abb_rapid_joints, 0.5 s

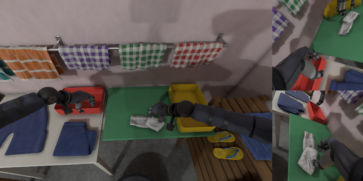R joints 47 49 -81 107 50 -36 9, 457 -109 891, 3 4 -100, 58 82 5, 37, tips 15 21 124, 21 74 125, 4 73 125, -13 74 122, -28 76 109. L joints 44 66 -67 104 72 -39 -7, 498 271 943, 0 0 -100, -74 67 0, 46, tips 15 -16 124, 21 -78 125, 4 -77 125, -13 -78 121, -28 -80 109. Torso joints 826. Base. Head 0 50. Camera 127 0 1533, 64 0 -77, 0 -100 0
T_ROB_R: MoveAbsJ [47.1,48.8,-81.5,106.8,49.5,-35.8,9.2], vmax, fine, tool0;
T_ROB_R: g_MoveTo 37.4;
T_ROB_R: Set_thumb [14.5,20.8,124.4];
T_ROB_R: Set_index [21.0,73.5,125.2];
T_ROB_R: Set_middle [3.7,73.0,125.1];
T_ROB_R: Set_ring [-12.9,74.3,121.7];
T_ROB_R: Set_little [-27.8,75.8,109.1];
T_ROB_L: MoveAbsJ [44.2,65.8,-67.1,104.1,72.0,-38.6,-6.9], vmax, fine, tool0;
T_ROB_L: g_MoveTo 46.5;
T_ROB_L: Set_thumb [15.5,-16.0,124.4];
T_ROB_L: Set_index [20.9,-77.5,125.3];
T_ROB_L: Set_middle [4.0,-77.4,125.3];
T_ROB_L: Set_ring [-12.6,-78.0,121.3];
T_ROB_L: Set_little [-27.7,-79.9,109.4];
Set_torso [825.8];
Set_base [0.0,0.0,0.0];
Set_head [0.0,50.1];

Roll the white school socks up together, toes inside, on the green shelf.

T_ROB_R: MoveAbsJ [50.7,54.6,-81.1,112.2,56.2,-38.9,5.6], vmax, fine, tool0;
T_ROB_R: Set_thumb [14.7,20.6,124.4];
T_ROB_R: Set_index [20.9,73.6,125.2];
T_ROB_R: Set_middle [3.7,73.1,125.0];
T_ROB_R: Set_little [-27.7,75.9,109.1];
T_ROB_L: MoveAbsJ [44.2,65.8,-67.1,104.3,71.8,-38.7,-6.8], vmax, fine, tool0;
T_ROB_L: g_MoveTo 46.3;
T_ROB_L: Set_thumb [15.4,-16.3,124.3];
T_ROB_L: Set_index [20.9,-77.6,125.3];
T_ROB_L: Set_middle [4.0,-77.5,125.2];
T_ROB_L: Set_ring [-12.6,-78.2,121.3];
T_ROB_L: Set_little [-27.7,-80.1,109.4];
Set_base [-0.1,0.0,0.0];
Set_head [0.1,50.1];
